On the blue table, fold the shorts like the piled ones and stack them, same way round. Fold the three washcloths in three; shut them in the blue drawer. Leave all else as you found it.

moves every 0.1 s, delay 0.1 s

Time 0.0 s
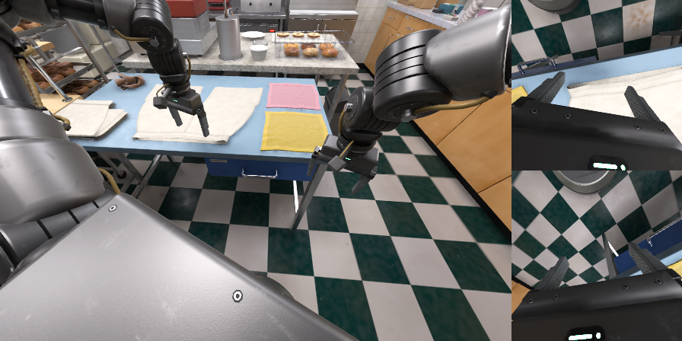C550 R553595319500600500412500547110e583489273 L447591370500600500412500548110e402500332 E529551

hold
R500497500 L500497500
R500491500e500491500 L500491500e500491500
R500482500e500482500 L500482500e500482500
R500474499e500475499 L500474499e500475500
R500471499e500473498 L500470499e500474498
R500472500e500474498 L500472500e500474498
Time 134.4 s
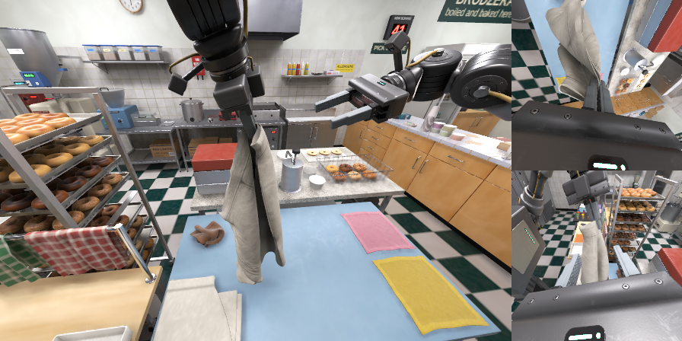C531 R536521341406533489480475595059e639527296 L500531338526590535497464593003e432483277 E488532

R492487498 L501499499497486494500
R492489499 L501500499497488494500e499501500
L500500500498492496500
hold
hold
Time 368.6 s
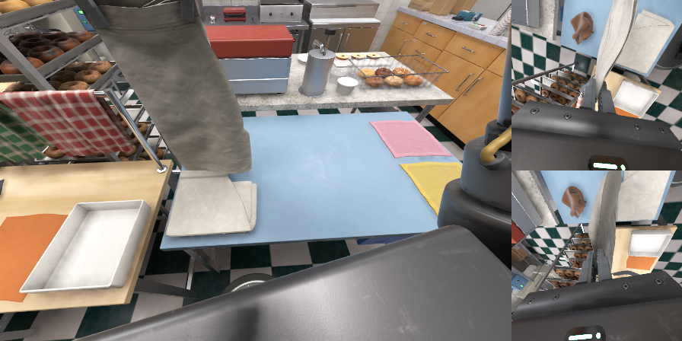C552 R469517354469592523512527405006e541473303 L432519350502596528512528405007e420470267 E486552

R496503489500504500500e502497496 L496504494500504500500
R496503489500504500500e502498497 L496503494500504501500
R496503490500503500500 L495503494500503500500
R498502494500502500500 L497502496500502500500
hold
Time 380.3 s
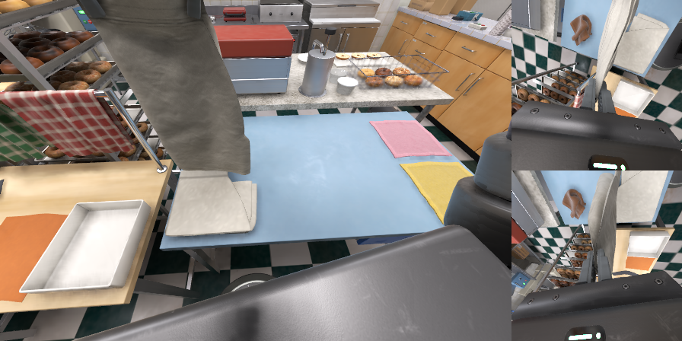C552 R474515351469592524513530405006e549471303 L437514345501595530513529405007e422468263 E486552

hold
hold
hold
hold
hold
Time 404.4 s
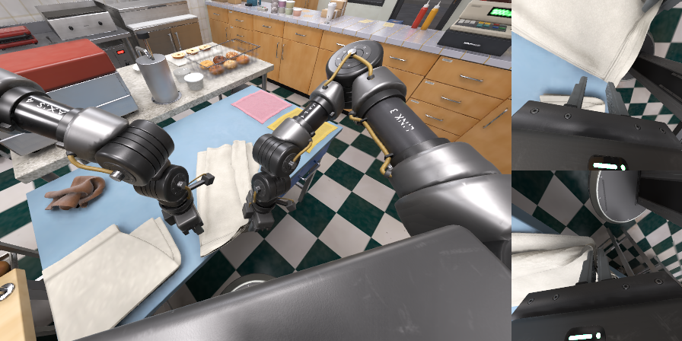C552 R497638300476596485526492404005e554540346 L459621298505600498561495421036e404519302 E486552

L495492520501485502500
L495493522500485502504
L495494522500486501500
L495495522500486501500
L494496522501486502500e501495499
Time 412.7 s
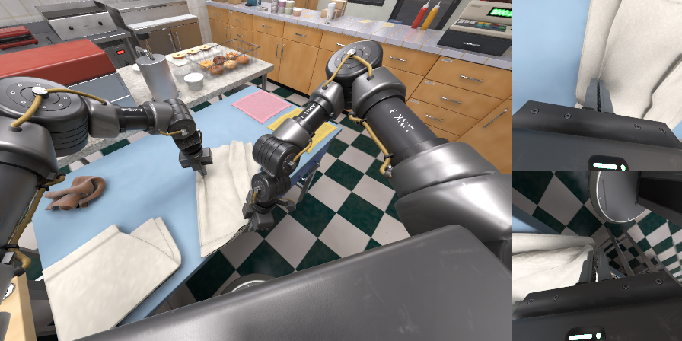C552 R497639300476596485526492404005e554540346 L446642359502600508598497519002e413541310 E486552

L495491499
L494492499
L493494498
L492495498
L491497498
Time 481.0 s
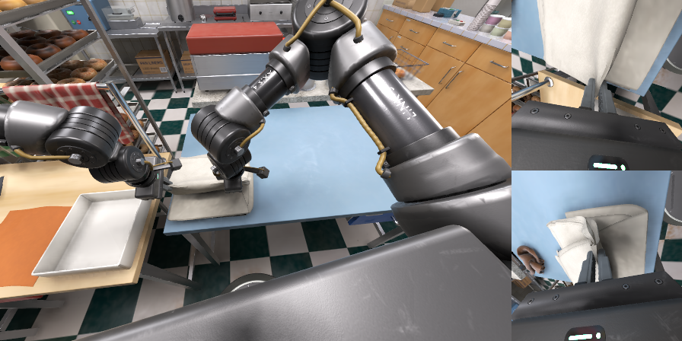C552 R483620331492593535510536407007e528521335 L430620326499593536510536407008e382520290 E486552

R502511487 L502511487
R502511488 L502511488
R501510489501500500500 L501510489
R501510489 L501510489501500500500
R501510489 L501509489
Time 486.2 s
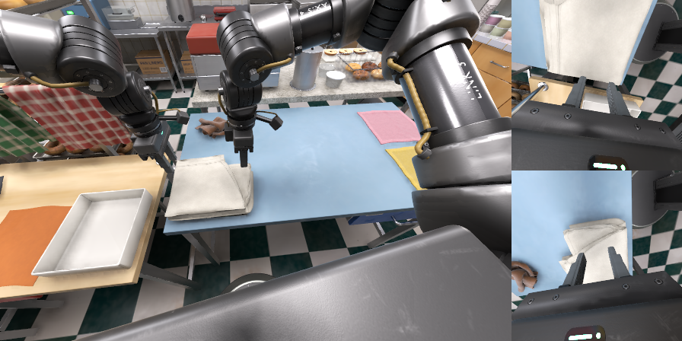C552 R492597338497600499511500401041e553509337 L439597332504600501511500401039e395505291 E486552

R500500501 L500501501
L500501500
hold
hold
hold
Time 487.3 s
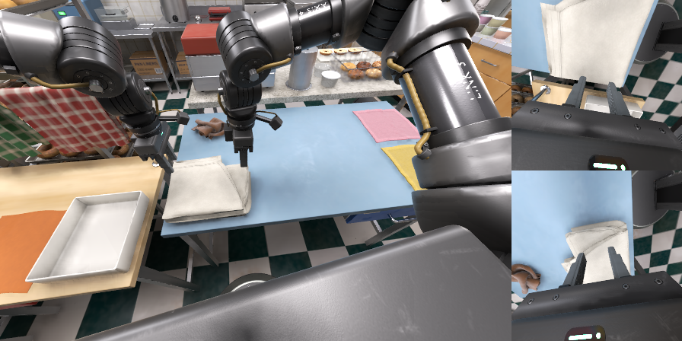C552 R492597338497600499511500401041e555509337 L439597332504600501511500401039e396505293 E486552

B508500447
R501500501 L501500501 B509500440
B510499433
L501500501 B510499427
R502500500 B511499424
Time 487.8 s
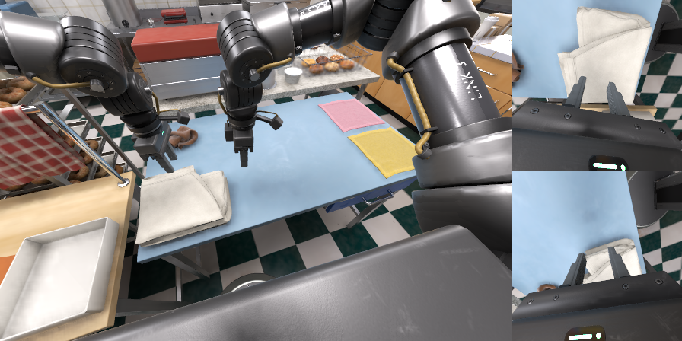C552 R492597338497600499511500401041e557508336 L439597332504600501511500401039e397505294 E486552

R502500499500501501500 L502499500500501501500 B512499419
B512499417
B512499414
B512499415
B513499416
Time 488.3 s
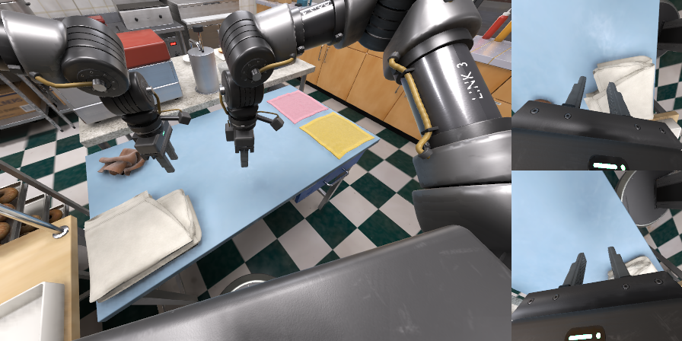C552 R492597338496600499510500401041e558509336 L439597332503600501510500401039e398505295 E486552

B512499419
B511499423
L500500499 B510499427
R500499499 B510499433
B509499441
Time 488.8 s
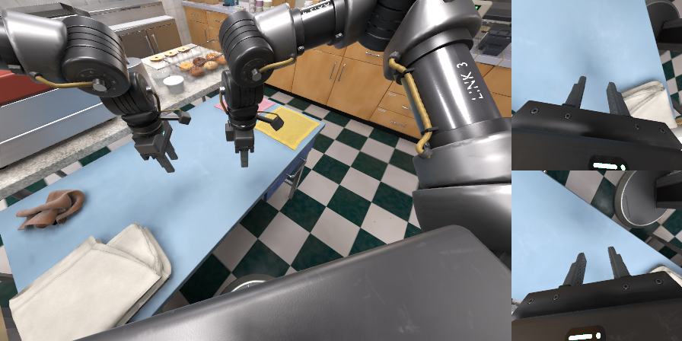C552 R492597338496600499510499401041e557509336 L439597332503600501510500401039e397505294 E486552

L499500499 B508499449
B506500457
R499499499 B505500467
B504500477
R498499499 L499499499500499500500 B502500486
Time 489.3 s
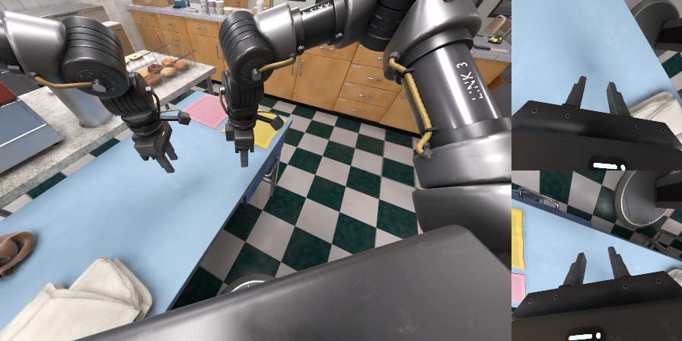C552 R492597338496600499510500401041e554509337 L439597332503600501510500401039e396505292 E486552

R498500500500499499500 L498500499 B501500496
B501500507
B503500519
B505500530
R498500500 L498500500 B507500541
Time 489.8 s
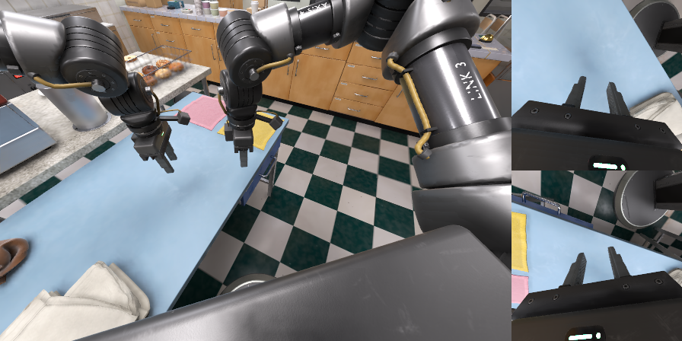C552 R492597338497600499511499401041e551509338 L439597332503600501511500401039e394505290 E486552

B508500550
B509500558
R499500499 L499500499 B511500565
R499500499 B512501571
L499500499 B513501577
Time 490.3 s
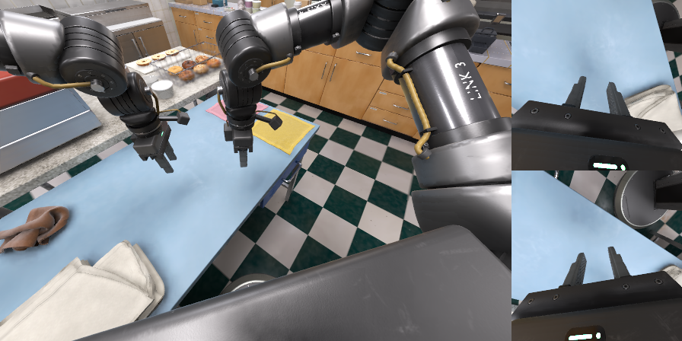C552 R492597338497600499511499401041e549509339 L438597332503600501511500401039e393505289 E486552

B513501580
B514501581
R499499499 B514501583
B514501582
B513501581
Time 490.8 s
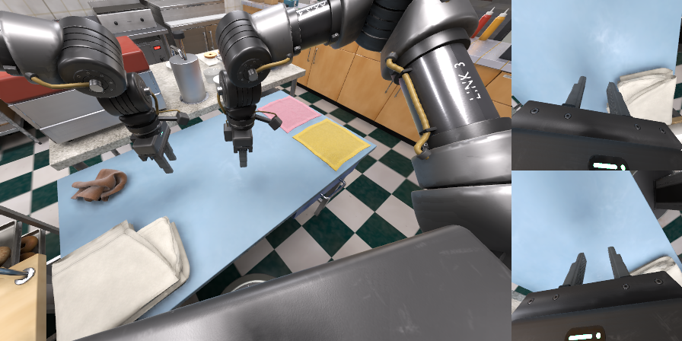C552 R491597338497600499511499401041e549509339 L438597332503600500511500401039e392505288 E486552

B513501576
B512501572
B511501566
B509501558
R502500499 B509501549
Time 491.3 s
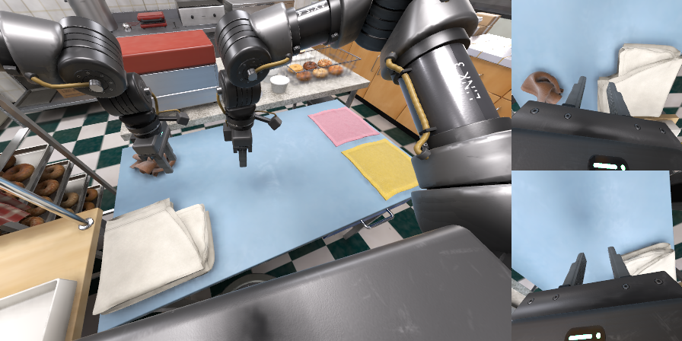C552 R492597338497600499511499401041e550509338 L438597332503600500511500401039e393505289 E486552

B507500539
R502500500 L502500500 B505500529
L502500501500500500500 B503500518
L502499500
R502499500 L502499500
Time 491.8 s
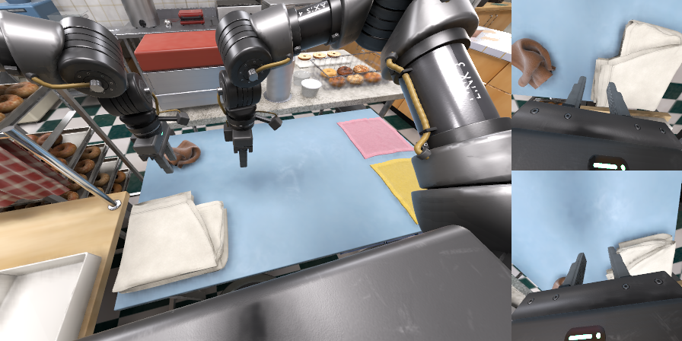C552 R492597338497600499511499401041e553509337 L439597332503600501511500401039e395505291 E486552

hold
hold
hold
hold
L496502505501493499500
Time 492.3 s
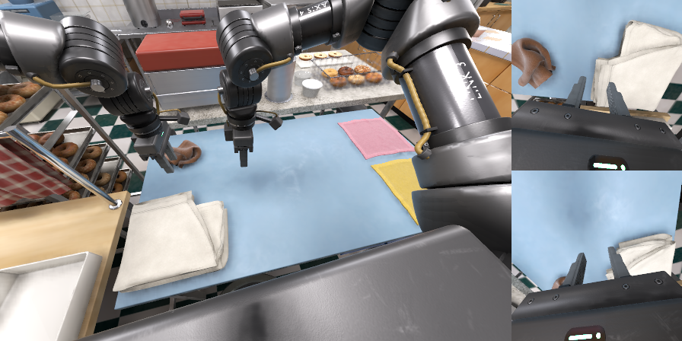C552 R492597338497600499511499401041e553509337 L439597332503600501511500401039e395505291 E486552

L492505511501486499500
L489507514501482498500
L489507514501482498500
L489507514502481498500
L489506514502481499500
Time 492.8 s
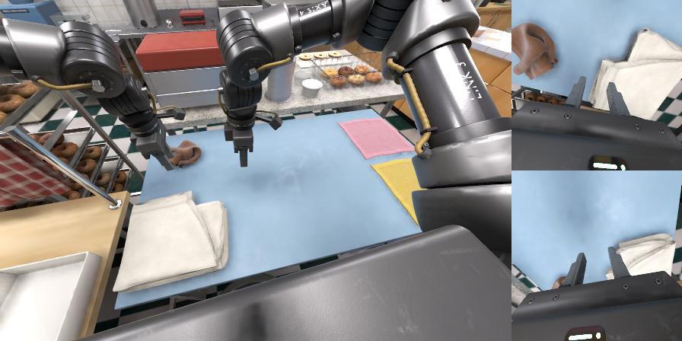C552 R492597338497600499511499401041e553509337 L435600337505600503534501406039e392509292 E486552

L489506515502481499500
L489506515502482498500
L489507515502482498500
L489507514502482498500
L490506514501482499500
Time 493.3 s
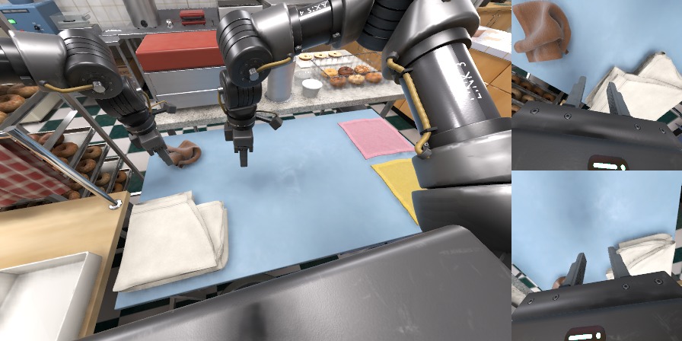C552 R492597338497600499511499401041e553509337 L429603345506600508562502421039e389514292 E486552

L490506514501481499500
L490506514502481499500
L489507515502481498500
L489507514502482498500
L488507514502482498500
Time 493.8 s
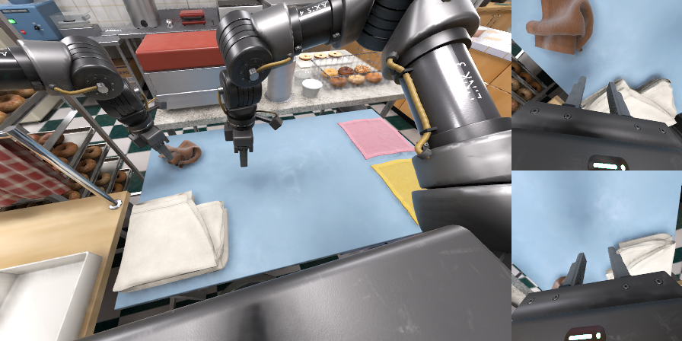C552 R492597338497600499511499401041e553509337 L424606351506599512583502444039e388519294 E486552

L489507513502482499500
L489508513502482499500
L490507513502482498500
L489508513502482498500e500508503
L489508512502482499500e500506502
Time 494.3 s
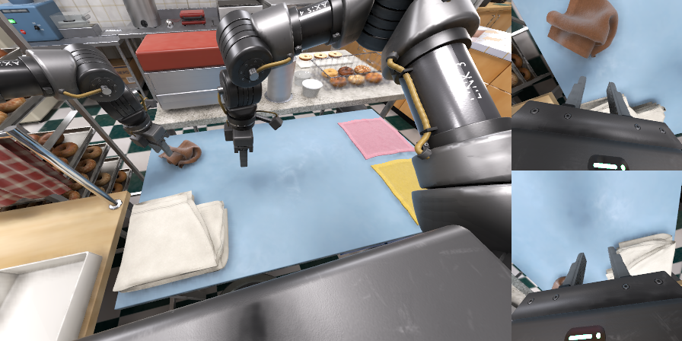C552 R492597338497600499511499401041e553509337 L419610358504599516596500472039e387524295 E486552

L489508512503482500500
L489508511504482500500
L489509511504482500500
L488509511504481500500
L488510511504482500500
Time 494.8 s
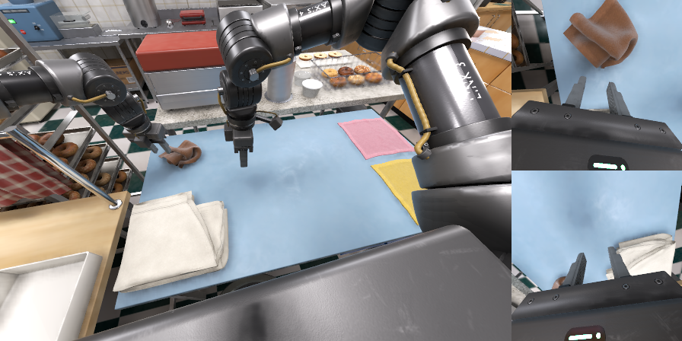C552 R492597338497600499511499401041e553509337 L413614364499598522600500502039e387528297 E486552

L489510511504482500500
L489509511504482501497
L489510510504482501500
L488510510504482501500
L488510510504482500500
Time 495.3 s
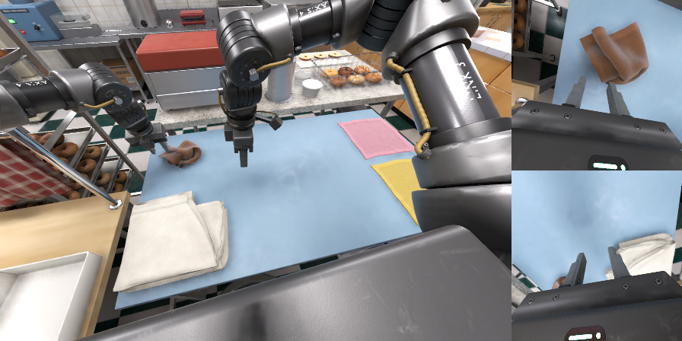C552 R492597338497600499511499401041e553509337 L407619369491596527595500533036e388534299 E486552

L488510510504482500500
L488510511504482500500
L488511510504482500500
L488510511504482500500
L489510510504482500500
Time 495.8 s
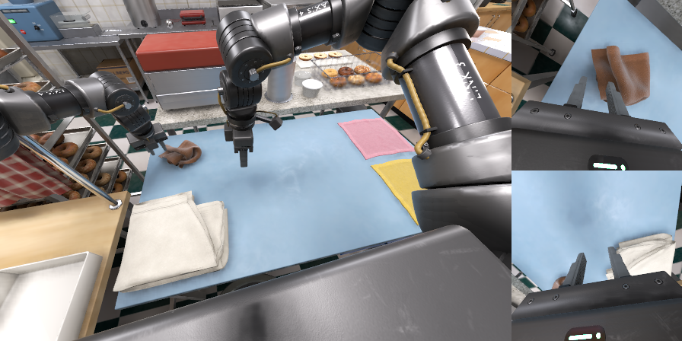C552 R492597338497600499511499401041e553509337 L401625374482594529578496562036e391540301 E486552

L488510511504482501500
L489510510504483501500
L493506506503489501500
L497502502502495500500
L500500500
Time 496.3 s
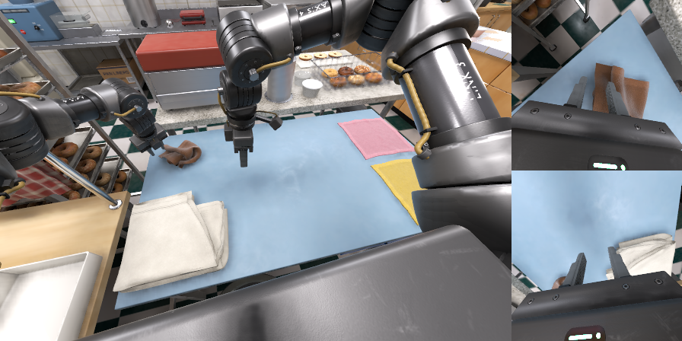C552 R492597338497600499511499401041e553509337 L397628378475592529563493577036e395544304 E486552

hold
hold
L497509505
L494518510
L492524512499500500500
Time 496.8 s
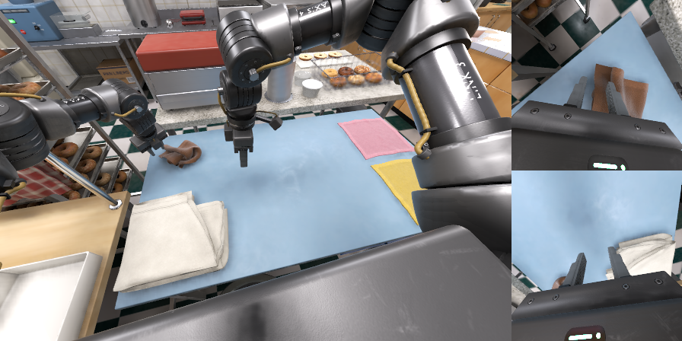C552 R492597338497600499511499401041e553509337 L396630379475592529563493577036e397547305 E486552

L492523512
L494521510
L496518507
L498510504
hold
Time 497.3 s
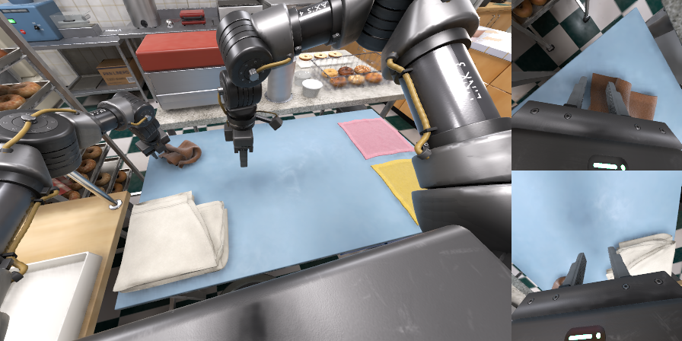C552 R492597338497600499511499401041e553509337 L393641384475593528563493578036e403555308 E486552

L499500501
L500500500
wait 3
L500500500
L500501500
L500503500
L500504500
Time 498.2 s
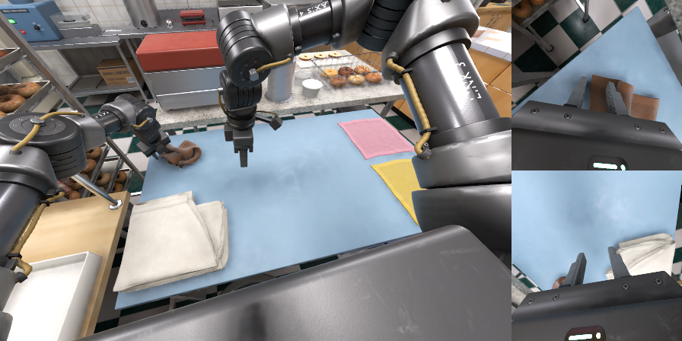C552 R492597338497600499511499401041e553509337 L393641384475593528563493578036e404556308 E486552

L500504500
L500503500
L500503500
L500503500
L500504500
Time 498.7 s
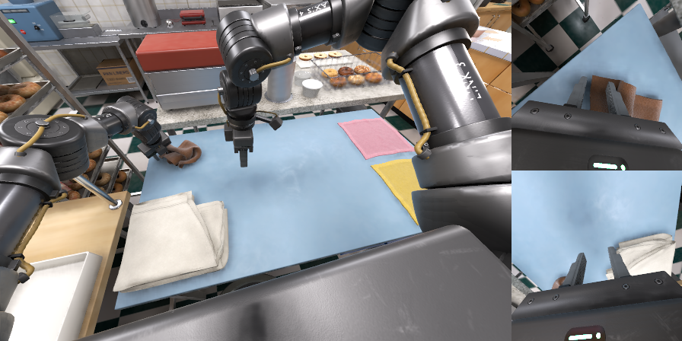C552 R492597338497600499511499401041e553509337 L393643384475593528563493577036e404557308 E486552

L500504500500501500500
L500500500500500500500
hold
hold
hold
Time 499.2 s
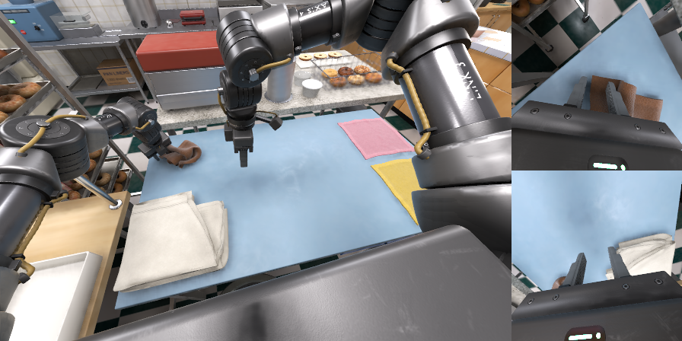C552 R492597338497600499511499401041e553509337 L393643384475593529563493577036e404557308 E486552

hold
hold
hold
L500501499
L500501499500501500496
L500501500
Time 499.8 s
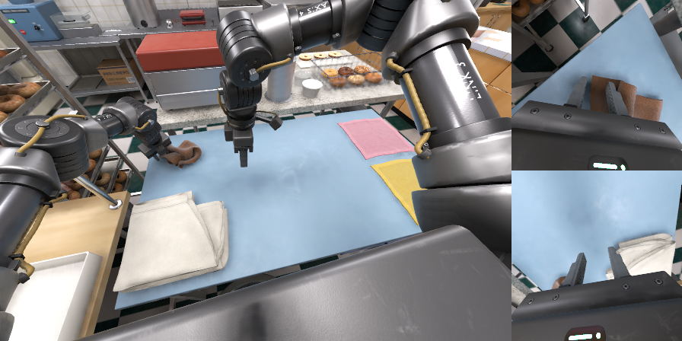C552 R492597338497600499511499401041e553509337 L393643384475592529563493577036e403557308 E486552

L501501501500500500493
L501501502
L502501502500500500495
L502501502
L501501501500500500497
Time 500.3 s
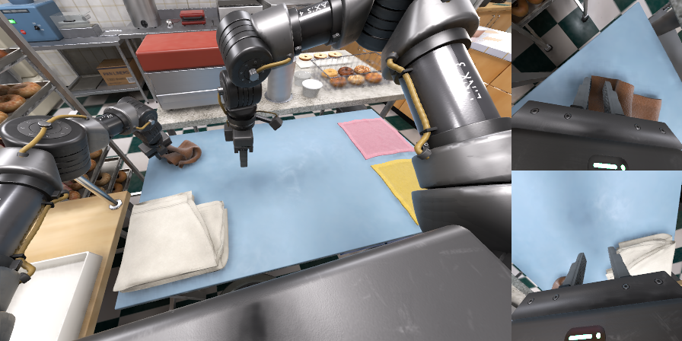C552 R492597338497600499511499401041e553509337 L393643385475592529563493577024e404557308 E486552

L501501502
L501501502499500500496
L502501502
L502501502500500501497
L502501502
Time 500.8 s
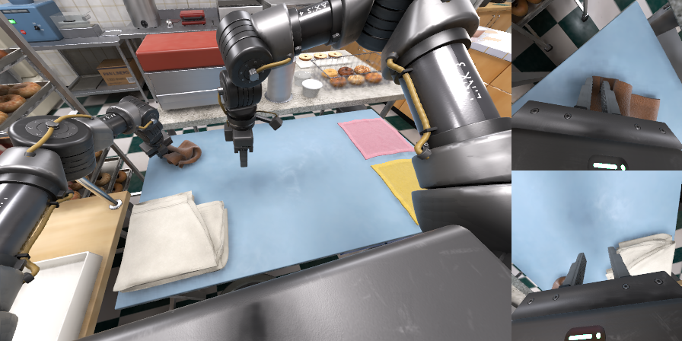C552 R492597338497600499511499401041e553509337 L394643386475592529563493577014e407558309 E486552

L501501502500500500496
L501501502
L502501502500500500496
L502500502
L502500502
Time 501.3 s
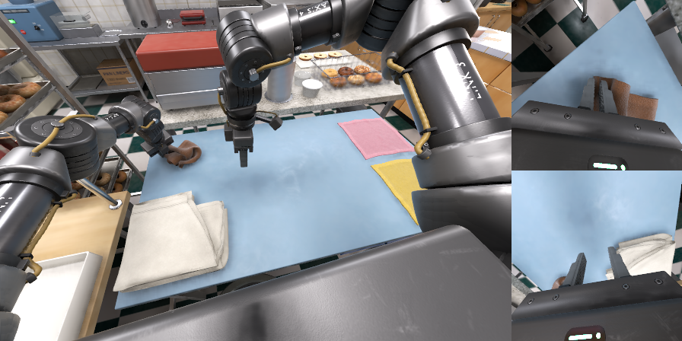C552 R492597338497600499511499401041e553509337 L395643387475592529563493577010e408558309 E486552

hold
hold
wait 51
L500501500500500500495
hold
hold
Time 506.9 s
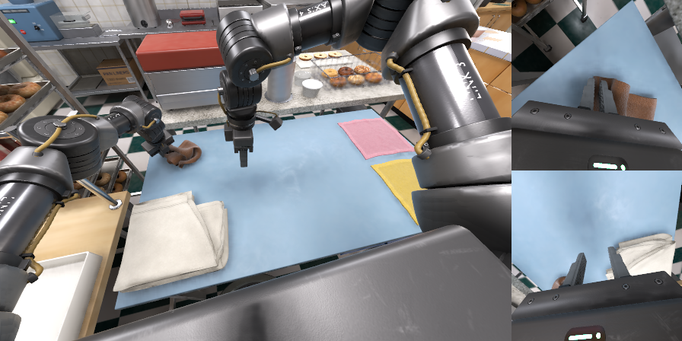C552 R492597338497600499511499401041e553509337 L395643387475592529563493577007e409558310 E486552

hold
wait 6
L503490500499500500500
L507479500
L510470500
L510470498
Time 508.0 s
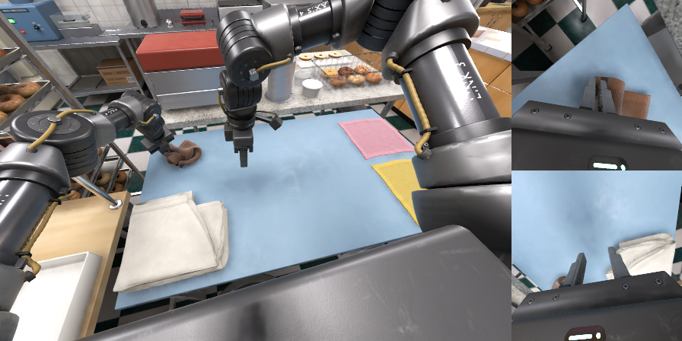C552 R492597338497600499511499401041e553509337 L397637387475593529563493577007e409554309 E486552

L511469498501498498500
L512470498502496496500
L513470497503494495500
L516470497503494494500
L517469496503494494500
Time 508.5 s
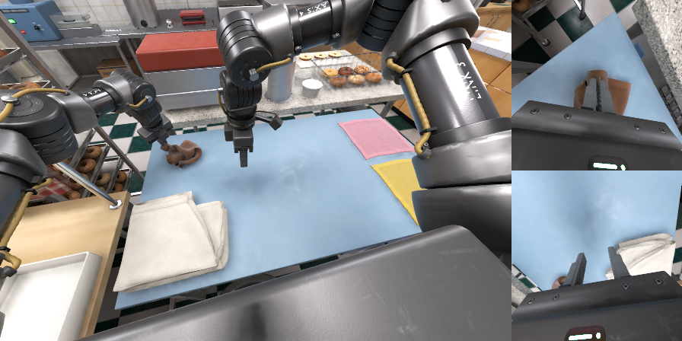C552 R492597338497600499511499401041e553509337 L404622386479593531557487581005e404544308 E486552

L518468495503494495500
L518469495503494495490
L518469495503493494500
L517470495503494494500
L517470494503494495500e498477495
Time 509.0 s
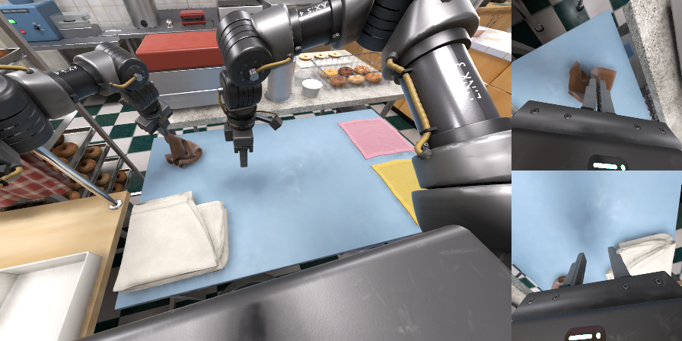C552 R492597338497600499511499401041e553509337 L412607384484593534547477585004e401535305 E486552

L516469494502493495500e503471495
L515469493501493496500e506468494
L515470493501493496500e508468494
L515471492501492496500e509467493
L514471492501492496500e509469492
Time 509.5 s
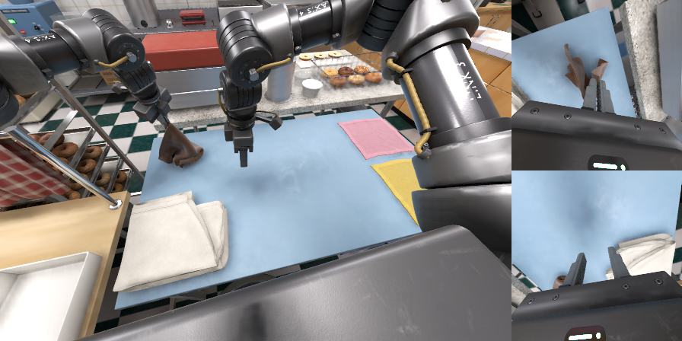C552 R492597338497600499511499401041e553509337 L420593381486593535535472589004e403520303 E486552

L514470491501492496500e508471491
L514471490501492496500e508474491
L515470490501492496500e507477492
L515471490501493497500e507479492
L514470490501492497500e509476490
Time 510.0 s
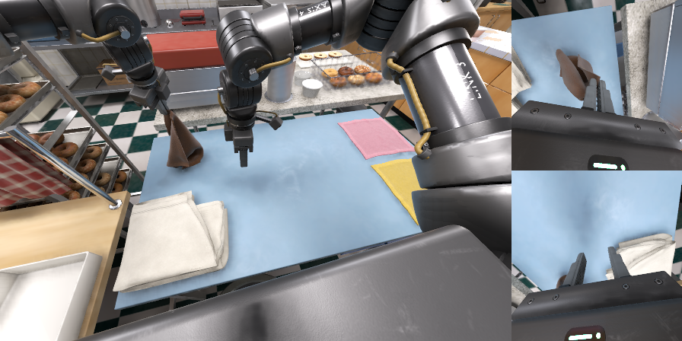C552 R492597338497600499511499401041e553509337 L427578376487593535521468592004e407508299 E486552

L514471490501492496500e509477490
L514470490501492496500e510476488
L514470490501493496500e510476488
L514471489501492496500e510478488
L514470489501492496500e511477486
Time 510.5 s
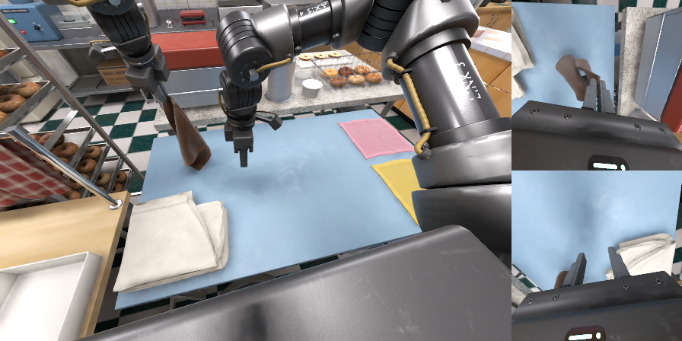C552 R492597338497600499511499401041e553509337 L433564371489593535507465594004e412496293 E486552

L514471489501491496500e511479486
L514470489501491495500e510480487
L515471488501491495500e510481487
L514470488501492495500e511480484
L514470488501492495500e511481485
